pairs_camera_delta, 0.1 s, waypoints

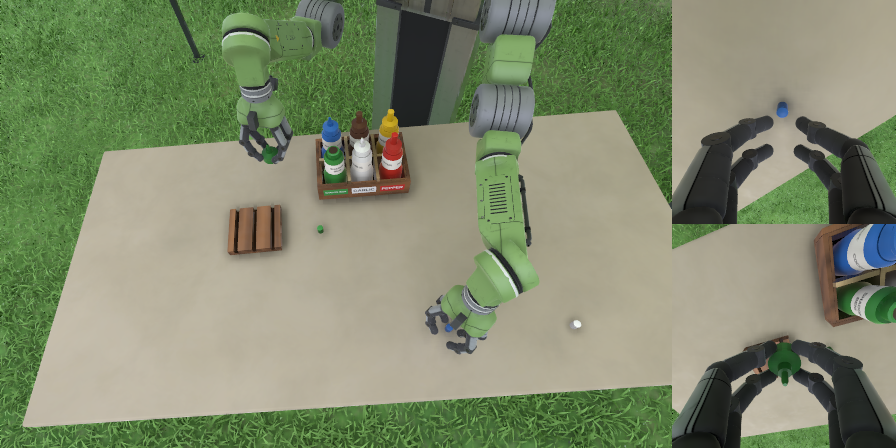R -151 -164 847, 1 59 81, 98 16 -14, 15, tips 18 -15 147, 18 16 146, -18 18 147, -18 -17 146. L 229 218 763, -10 59 80, 69 62 -37, 24, tips 19 20 146, 18 -20 147, -18 -20 146, -18 20 147. Base. Camera 1595, -5 -47 -88

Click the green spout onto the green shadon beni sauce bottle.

R: position x=+81 y=-18 z=-14 rotation rx=+0.0 ry=-4.1 rz=-8.6 grip=-15 thumb thumb_x=+0 thumb_y=+7 thumb_z=-3 index index_x=+1 index_y=-9 index_z=-2 middle middle_x=+1 middle_y=-10 middle_z=-4 ring ring_x=+1 ring_y=+8 ring_z=-3 | L: position x=+1 y=+0 z=+1 rotation rx=+0.2 ry=+0.1 rz=+0.1 grip=+1 thumb thumb_x=+0 thumb_y=+0 thumb_z=+0 index index_x=+0 index_y=+0 index_z=+0 middle middle_x=+0 middle_y=+0 middle_z=+0 ring ring_x=+0 ring_y=+0 ring_z=+0 | base forward=+0 left=+0 turn_left=+0.0
